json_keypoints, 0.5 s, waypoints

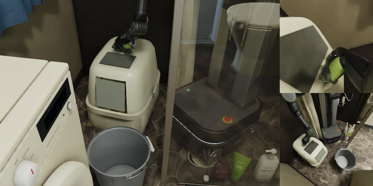R 305 -444 429, -22 -17 -96, 58 -82 1, 21, tips 18 25 97, 20 75 98, 6 50 71, -12 46 64, -26 44 58. Camera 972 710 1241, -43 -64 -64, -83 56 0
{"arm": {"points": [330.5, -423.7, 544.4, 292.6, -426.8, 428.7, 316.5, -460.5, 429.1], "thumb": [18.3, 25.2, 96.9], "index": [20.1, 75.4, 97.9], "middle": [6.3, 49.9, 70.5], "ring": [-12.0, 46.3, 63.5], "little": [-25.9, 44.0, 58.1]}}

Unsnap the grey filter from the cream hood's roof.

{"arm": {"points": [330.7, -424.2, 532.9, 292.8, -427.4, 417.2, 316.6, -461.0, 417.7], "thumb": [18.4, 25.0, 97.0], "index": [20.1, 75.6, 97.9], "middle": [6.3, 50.7, 70.4], "ring": [-11.5, 46.2, 63.6], "little": [-26.4, 44.0, 57.8]}}
